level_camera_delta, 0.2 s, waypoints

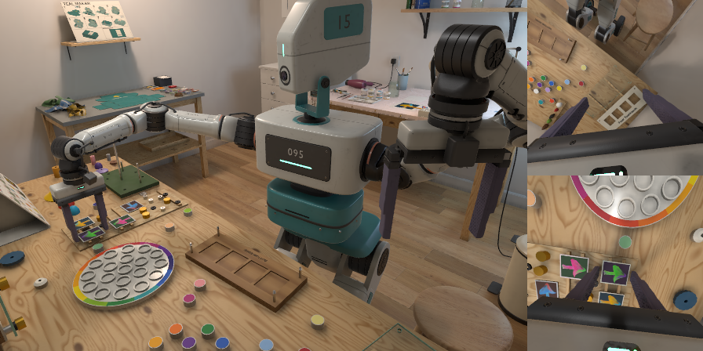R -524 589 894, 0 100 0, -71 0 -70, 73. L 248 319 470, -1 100 1, 100 1 -2, 128. Base. Camera 617, -1 43 90, 100 3 0

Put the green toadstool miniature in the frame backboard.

R500500500500500500480 B500500500
